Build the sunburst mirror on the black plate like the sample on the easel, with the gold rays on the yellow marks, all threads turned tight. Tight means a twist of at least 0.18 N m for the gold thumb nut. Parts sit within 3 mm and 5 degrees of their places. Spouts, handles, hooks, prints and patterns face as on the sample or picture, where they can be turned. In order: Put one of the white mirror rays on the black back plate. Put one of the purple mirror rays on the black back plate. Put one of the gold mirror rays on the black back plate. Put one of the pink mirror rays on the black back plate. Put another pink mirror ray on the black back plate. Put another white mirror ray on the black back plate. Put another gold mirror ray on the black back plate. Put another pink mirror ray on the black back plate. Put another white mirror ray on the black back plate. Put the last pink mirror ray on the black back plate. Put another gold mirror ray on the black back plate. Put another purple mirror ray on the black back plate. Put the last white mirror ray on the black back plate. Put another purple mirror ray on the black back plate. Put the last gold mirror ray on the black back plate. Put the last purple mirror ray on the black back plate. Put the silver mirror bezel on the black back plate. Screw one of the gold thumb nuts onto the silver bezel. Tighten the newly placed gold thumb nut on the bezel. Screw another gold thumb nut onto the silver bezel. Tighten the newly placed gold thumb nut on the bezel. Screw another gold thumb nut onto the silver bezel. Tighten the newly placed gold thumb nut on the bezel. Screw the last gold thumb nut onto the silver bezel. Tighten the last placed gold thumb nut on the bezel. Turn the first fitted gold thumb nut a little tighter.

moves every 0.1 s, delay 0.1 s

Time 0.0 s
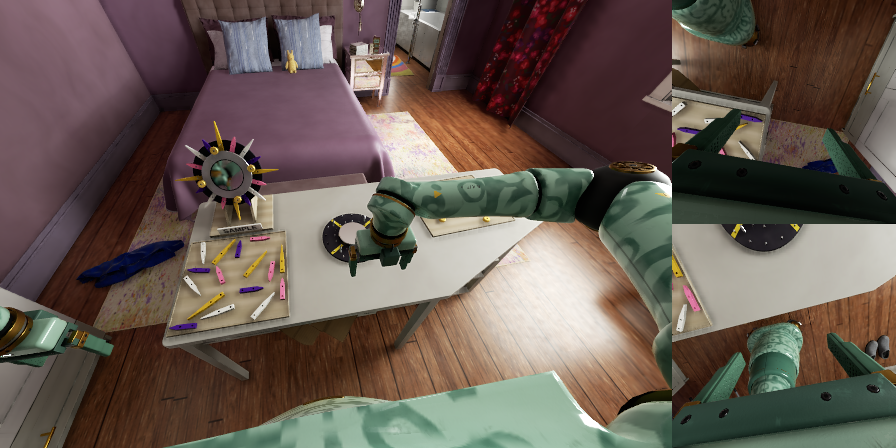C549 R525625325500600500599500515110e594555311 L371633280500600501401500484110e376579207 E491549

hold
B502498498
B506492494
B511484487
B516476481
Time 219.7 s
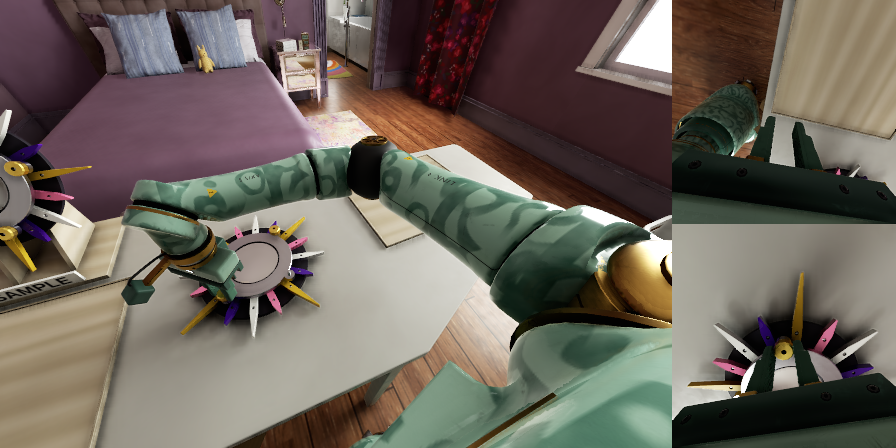C546 R446607308500600500414500551025e514553331 L405579243500600499463501593024e378541178 E463546

R499499498500559501500
R499499499500559501500
R499499499500559501500
R499499499500555501500
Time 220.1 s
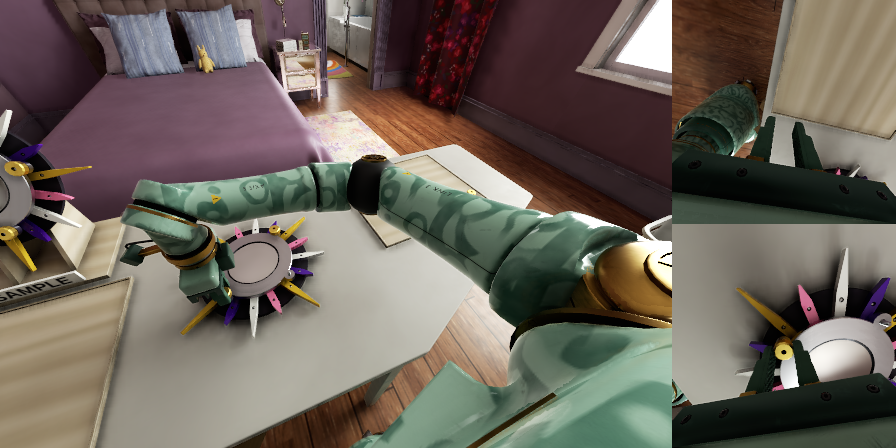C546 R446607308501600500486500599025e515560329 L405579243500600499463501593024e378541178 E463546

R499499499500534501500
R499499499500512501500
hold
hold
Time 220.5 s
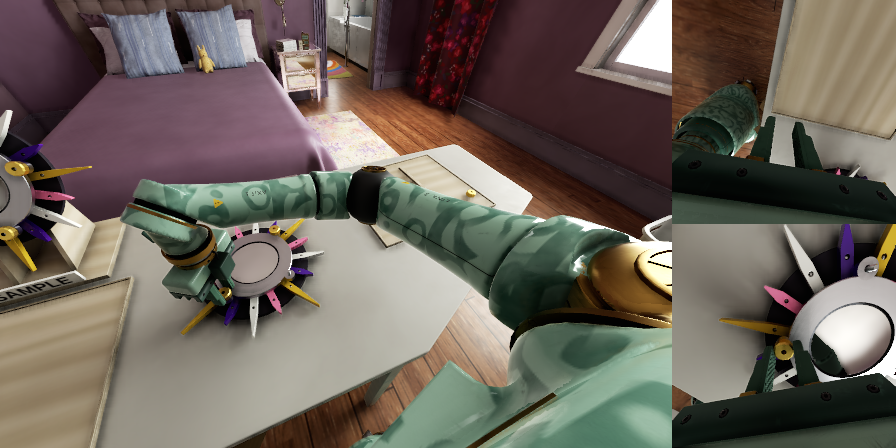C546 R446607308501600500517500599025e514562328 L405579243500600499463501593024e378541178 E463546

R499499499500499501510
hold
R499499499500496501500
R500499500500475500500
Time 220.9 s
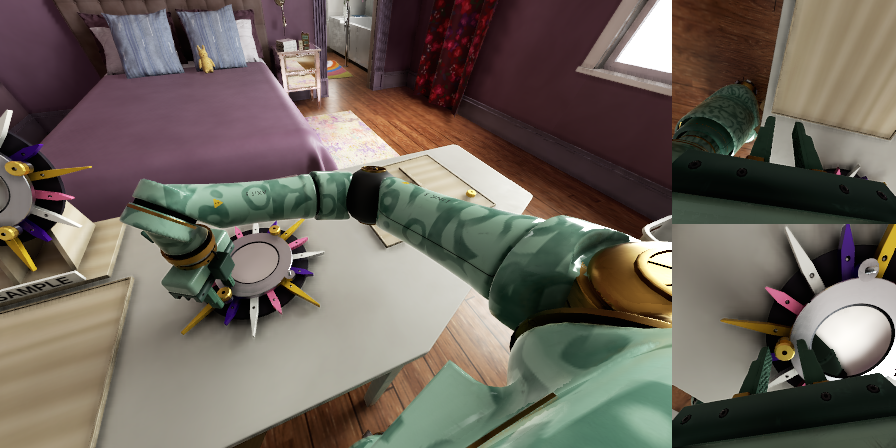C546 R446607308500600500515500599035e514562328 L405579243500600499463501593024e378541178 E463546

R501500500501452500500
R501500500500443500500
R501499499500441500500
R500499500500441500500
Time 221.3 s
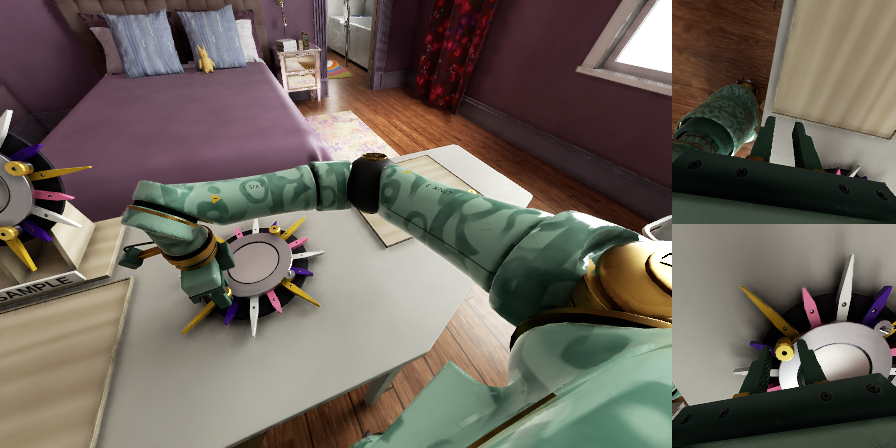C546 R446607308500600500439500580035e515556330 L405579243500600499463501593024e378541178 E463546

R500499500500441500500e499487503
R500499500500441500500
R501499499500441500500
R501499500500441500500
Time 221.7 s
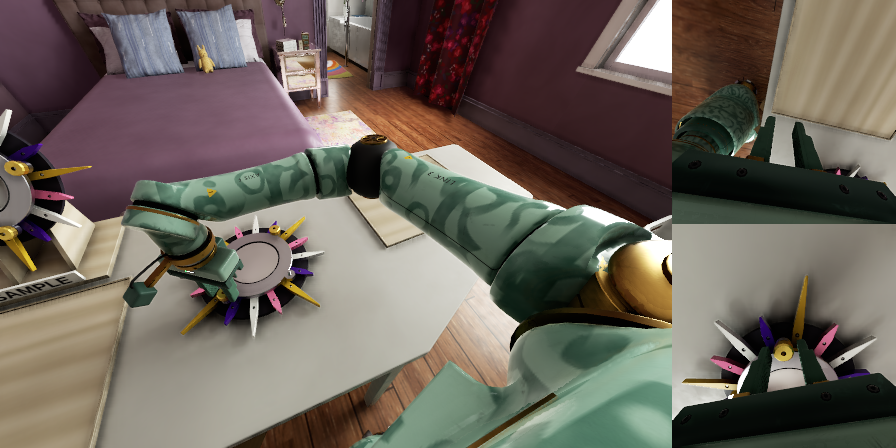C546 R446607308500600500400500502035e514549332 L405579243500600499463501593024e378541178 E463546

R501499500500441500500
R500499500500441500500
R500499499500441500500
R501499499500441500500
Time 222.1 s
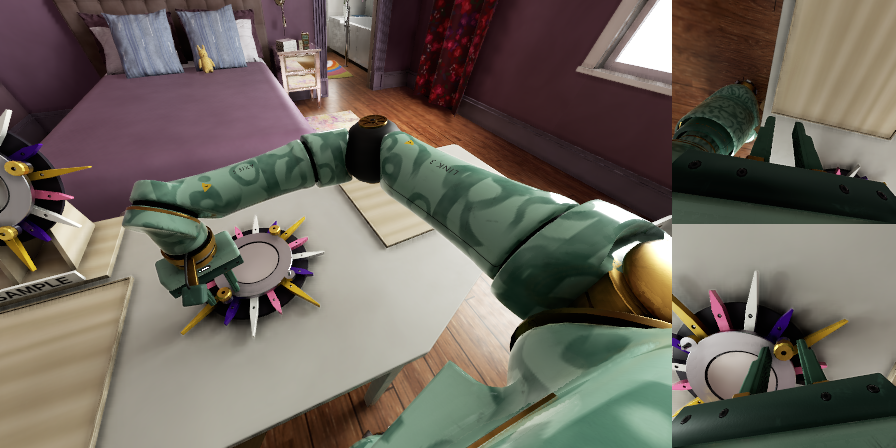C546 R446607308500600500436500423035e513543332 L405579243500600499463501593024e378541178 E463546

R501499500500441500500
R500500500500441500500
R500500500500441500500
R500499500500441500500e498493499
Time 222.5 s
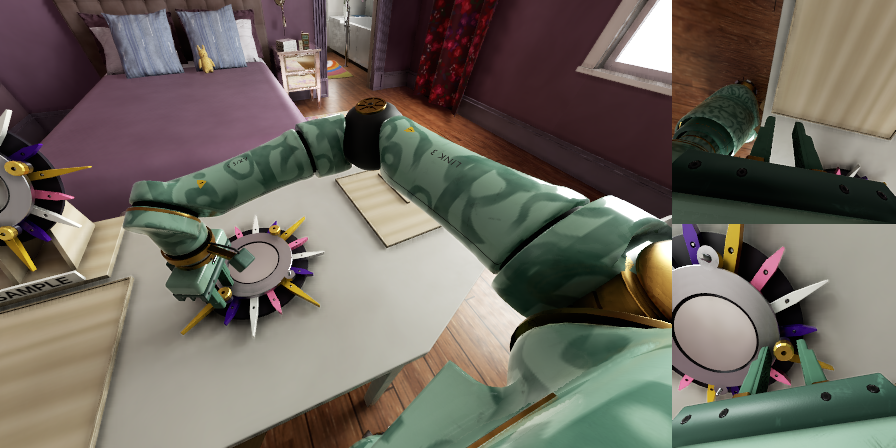C546 R446607308500600500520500402035e512537331 L405579243500600499463501593024e378541178 E463546

R501499499500441500500
R501499499500441500500
R501499499500441500500
R500499500500441500500
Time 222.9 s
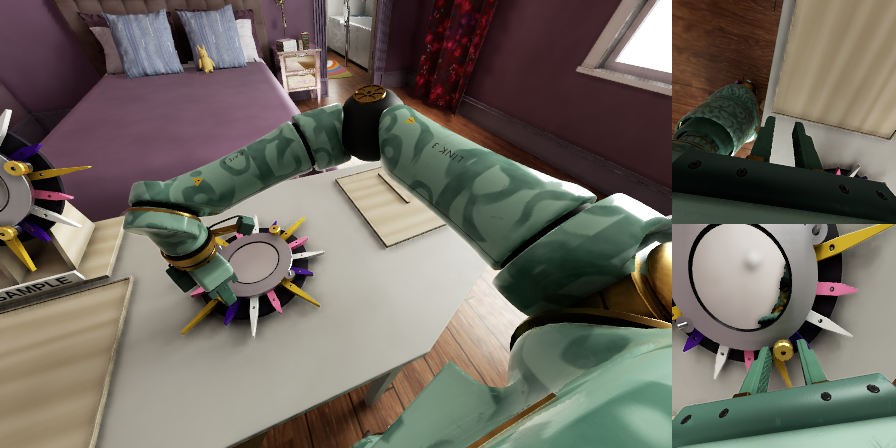C546 R446607308500600500589500455035e512534331 L405579243500600499463501593024e378541178 E463546

R500499500500441500500
R500499500500441500500
R501500500500441499500
R501500500500441499500
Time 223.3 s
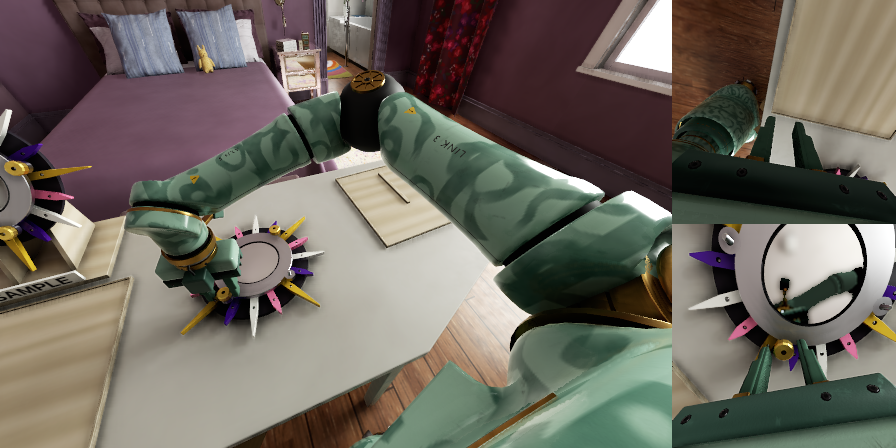C546 R446607308500600500591500541035e511530330 L405579243500600499463501593024e378541178 E463546

R501499500500441500500
R500499499500441500500
R500499499500445500480
R500499500500466500500
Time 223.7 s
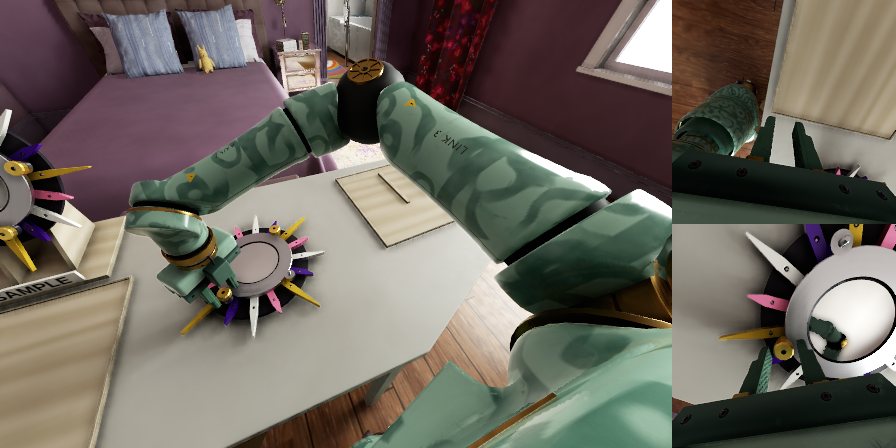C546 R446607308499600500527500596026e510527329 L405579243500600499463501593024e378541178 E463546

R501500500
hold
R501500500500504500500
R501500499500525500500
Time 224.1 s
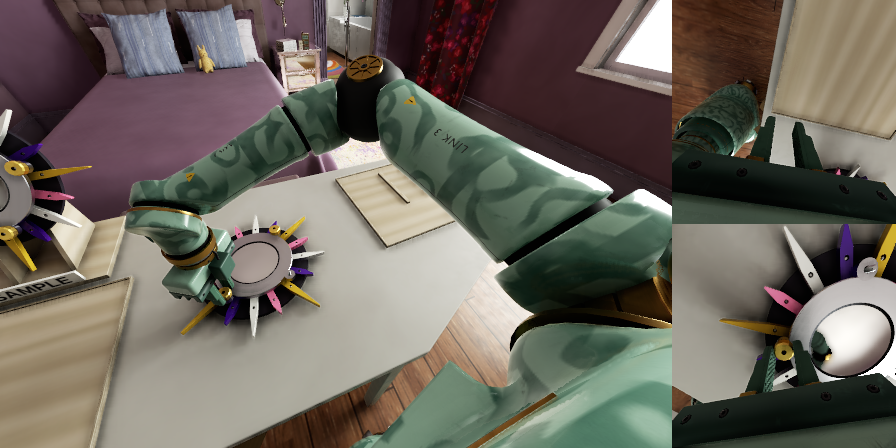C546 R446607308499600500519500598025e510527329 L405579243500600499463501593024e378541178 E463546

R501500499500547500500
R501500499500557500500
R501500499500559500500
R501500500500559500500e503511503
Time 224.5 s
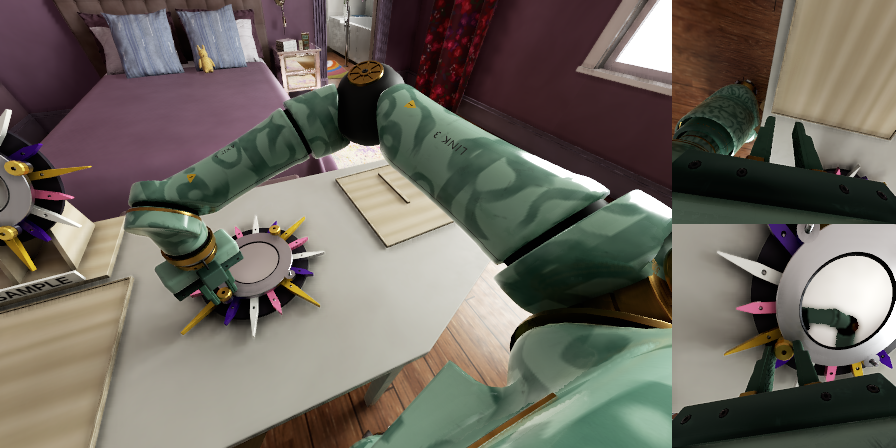C546 R446607308500600500583500556025e511529330 L405579243500600499463501593024e378541178 E463546

R501500500500559500500
R501500500500560500500
R501500499500560500500
R501500499500559501500
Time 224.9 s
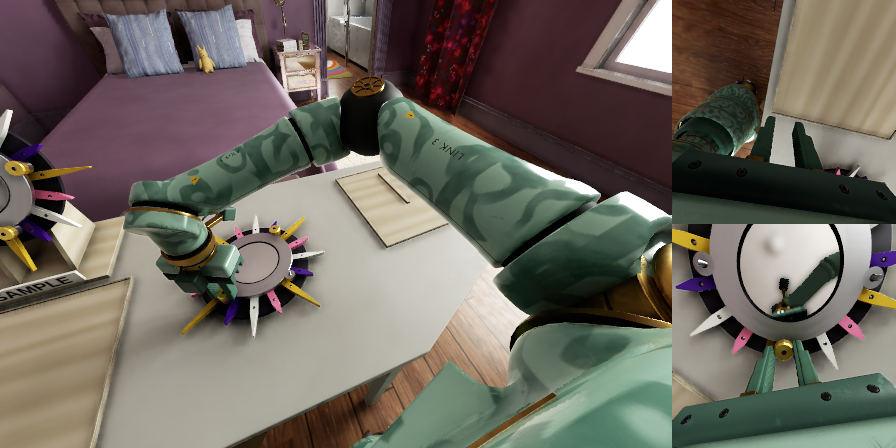C546 R446607308500600500595500470025e512533331 L405579243500600499463501593024e378541178 E463546

R501500499500559501500
R501500499500560501500
R501500499500560501500
R501500499500559501500
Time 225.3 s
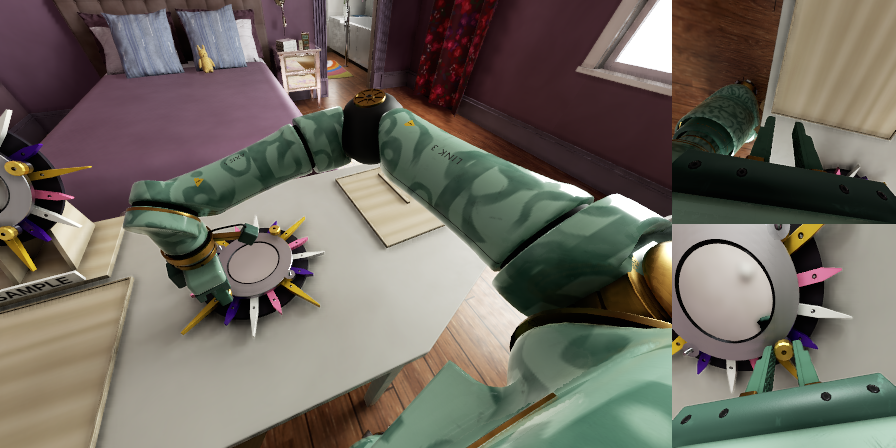C546 R446607308500600500536500407025e512537331 L405579243500600499463501593024e378541178 E463546

R501500499500559501500
R501500499501560500500
R501500499501559500500
R501500499501559500500
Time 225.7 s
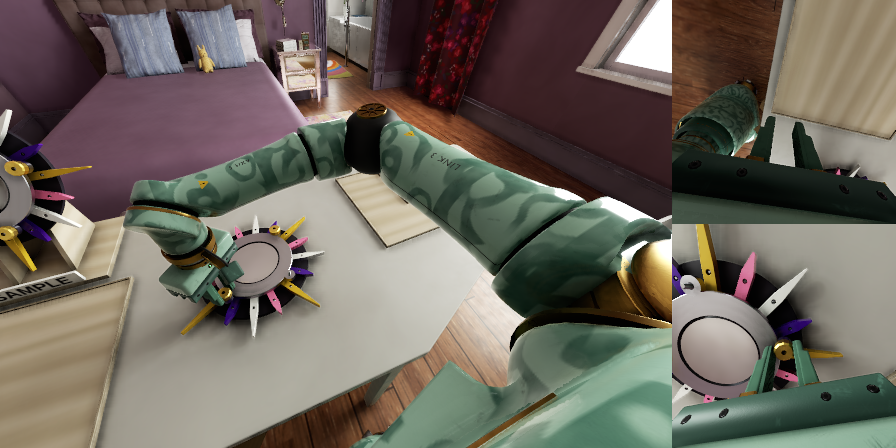C546 R446607308500600500449500414025e513542332 L405579243500600499463501593024e378541178 E463546

R501500499501559500500e502516500
R500500499501559500500
R500500499500560500500
R500500499500560500500
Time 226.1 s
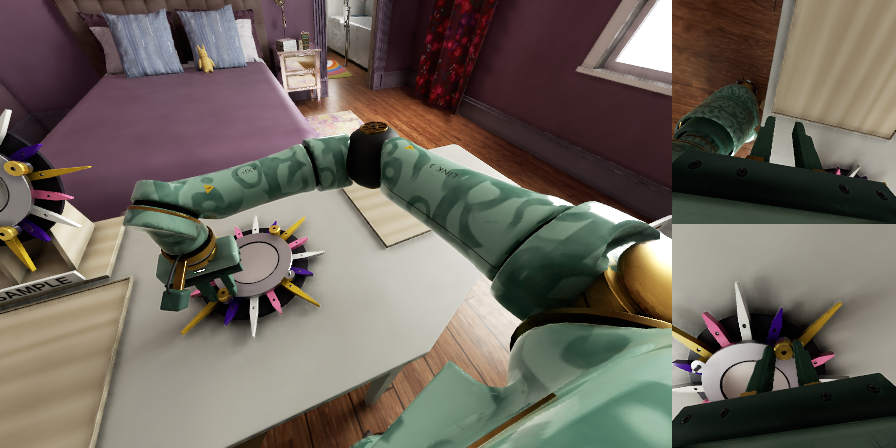C546 R446607308500600500401500486025e514548332 L405579243500600499463501593024e378541178 E463546

R500500499500559500500
R500500499500559500500
R500499499500559500500
R500499499500559500500
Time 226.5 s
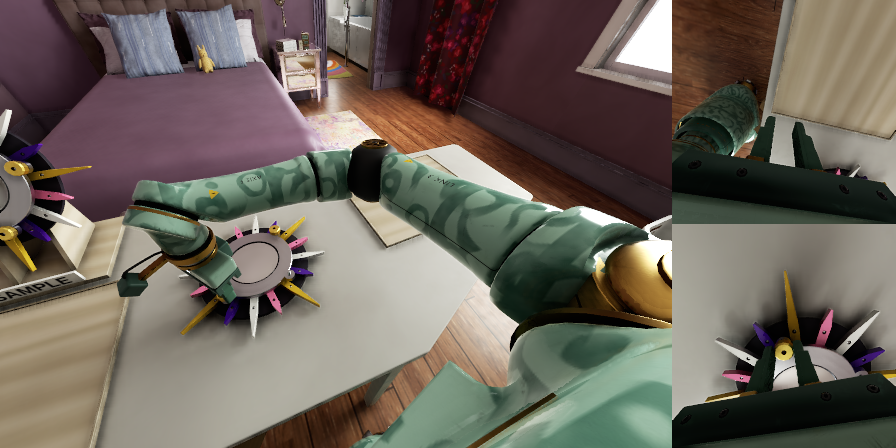C546 R446607308500600500427500568025e515554331 L405579243500600499463501593024e378541178 E463546

R500499499500560500500
R500499499500560500500
R499499499500555500500
R499499499500534500500
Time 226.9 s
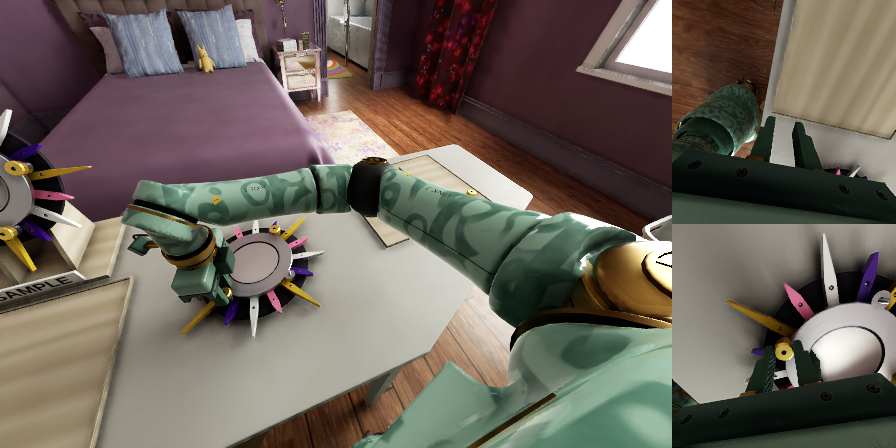C546 R446607308500600500506500600025e515561329 L405579243500600499463501593024e378541178 E463546

R499499499500512501500
hold
hold
R500499499500499500510
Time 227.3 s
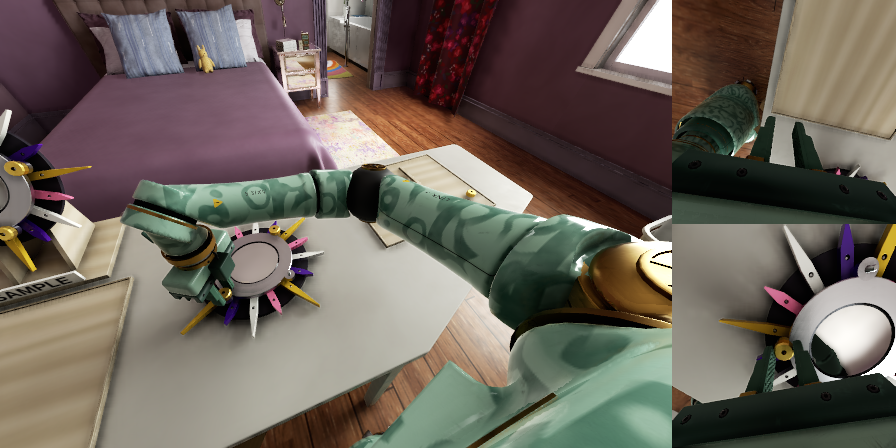C546 R446607308500600500517500599025e514562329 L405579243500600499463501593024e378541178 E463546

hold
R500499500500496501500
R500500500500475501500
R500500500500453500500
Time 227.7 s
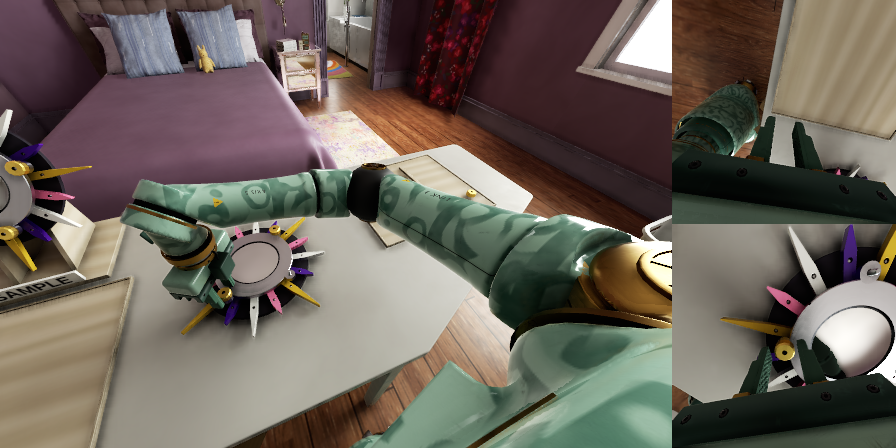C546 R446607308500600500501500600035e515560329 L405579243500600499463501593024e378541178 E463546

R500499500500443500500e499487504
R501499500500441500500
R501499500500441500500
R500499500501441500500
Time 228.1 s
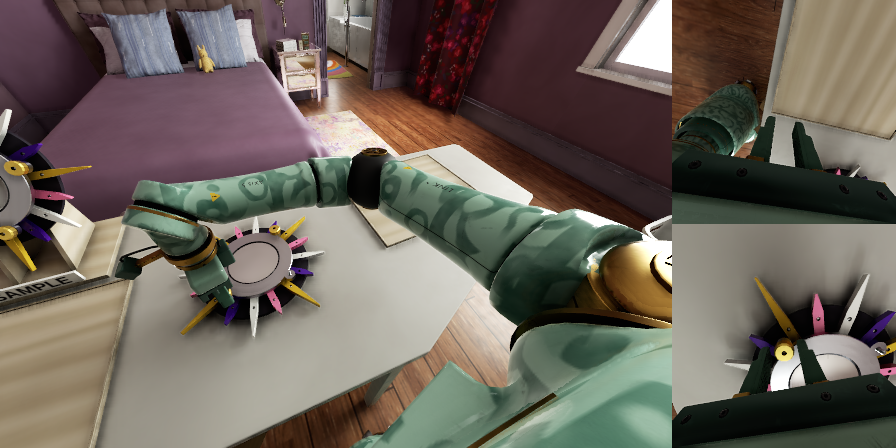C546 R446607308500600500423500564035e514554331 L405579243500600499463501593024e378541178 E463546

R500499499501441500500
R501499499500441500500
R501499500500441500500
R501500500500441500500
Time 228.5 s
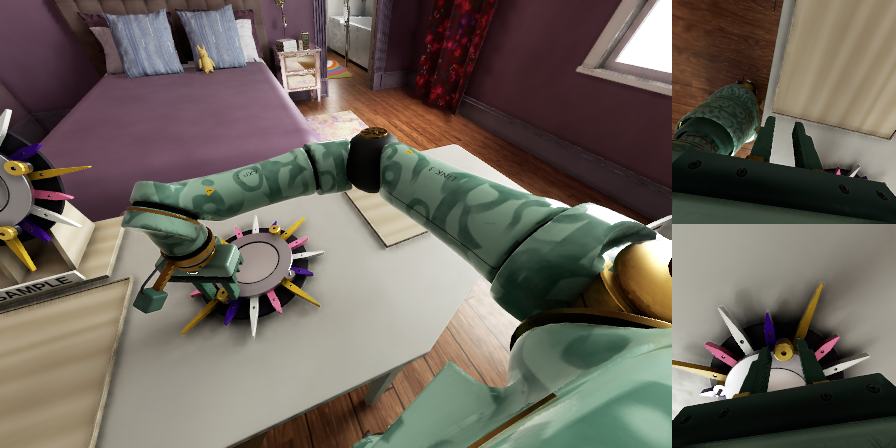C546 R446607308500600500402500480035e514547332 L405579243500600499463501593024e378541178 E463546

R500499500500441500500
R500499500500441500500
R501499500500441500500
R501499499500441500500
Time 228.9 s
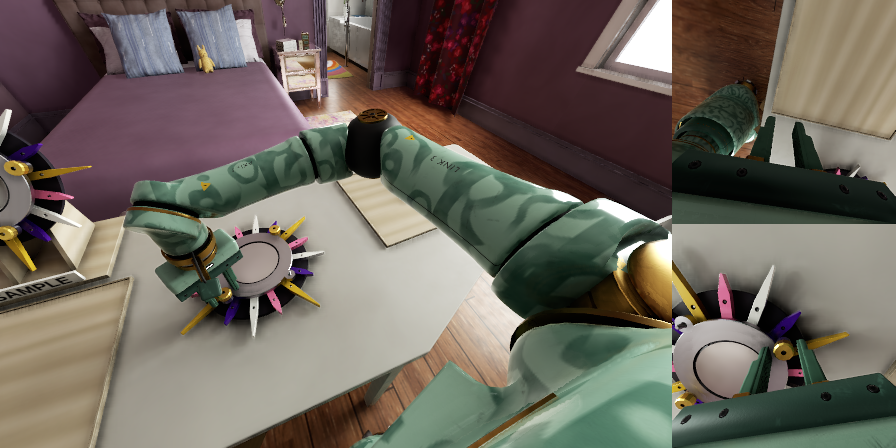C546 R446607308500600500455500411035e513541332 L405579243500600499463501593024e378541178 E463546

R500499499500441500500
R500500500500441500500e498493499
R500500500500441500500
R501499500500441500500
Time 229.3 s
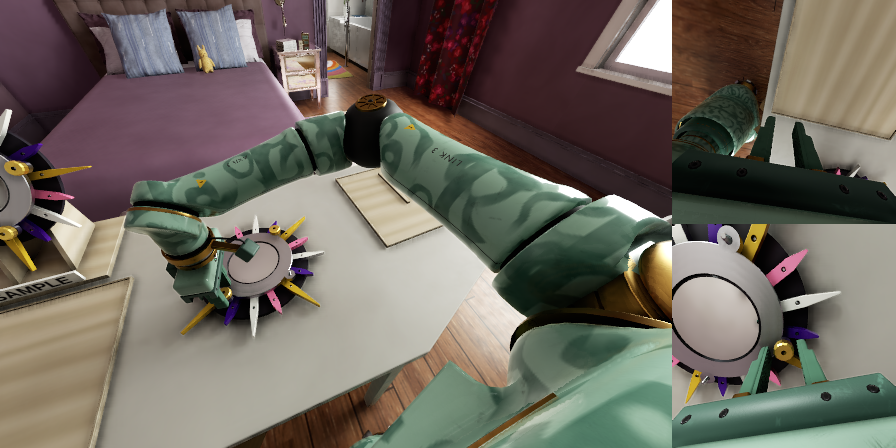C546 R446607308500600500541500409035e512537331 L405579243500600499463501593024e378541178 E463546

R501499500500441500500
R501499499500441500500
R500499500500441500500
R500500500500441500500
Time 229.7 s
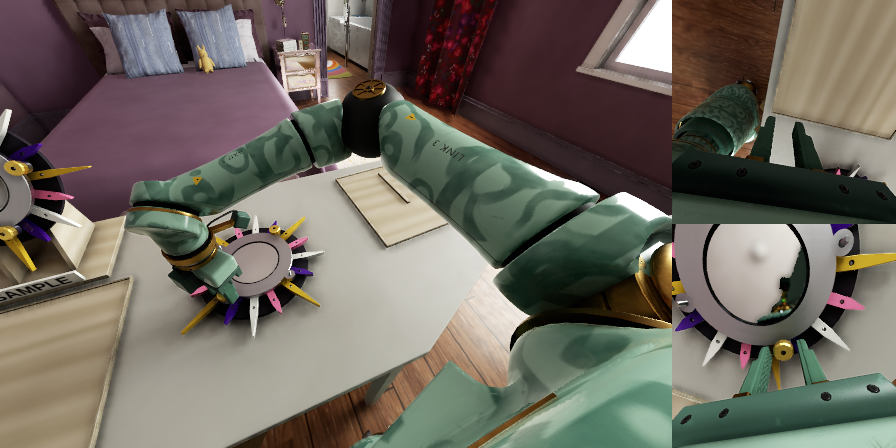C546 R446607308500600500597500475035e512532331 L405579243500600499463501593024e378541178 E463546

R500499500500441500500
R501499499500441500500
R501499499500441500500
R501500500500441500500
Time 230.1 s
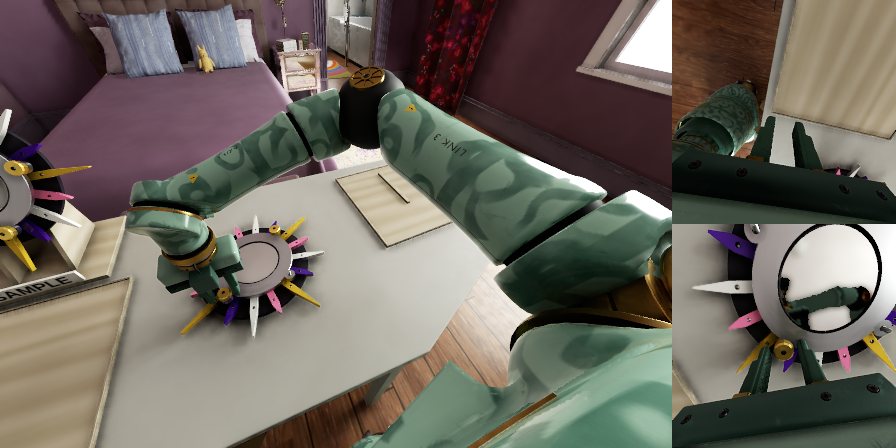C546 R446607308500600500580500560035e511529330 L405579243500600499463501593024e378541178 E463546

R500500500500441500500
R500499500500445500481
R500499500500466500500
R501499500500488500500
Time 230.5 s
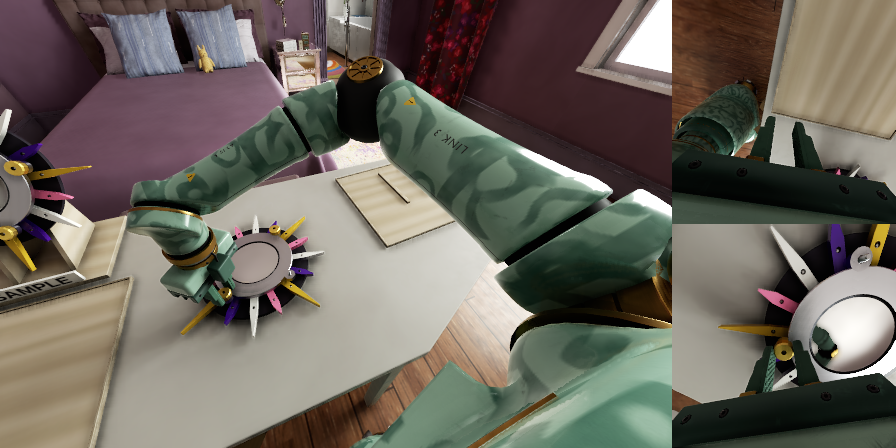C546 R446607308500600500519500598024e510527329 L405579243500600499463501593024e378541178 E463546

hold
R501499500500504500500
R501500499500523500500
R501500499500544500500
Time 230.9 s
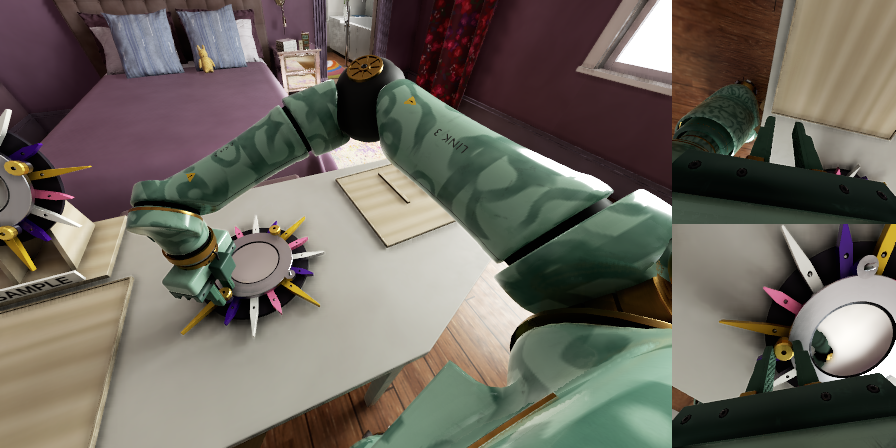C546 R446607308499600500531500595024e510527329 L405579243500600499463501593024e378541178 E463546

R501500500500554500500
R501501500500555500500
R501501500500555500500e501510502
R501502500500555500500
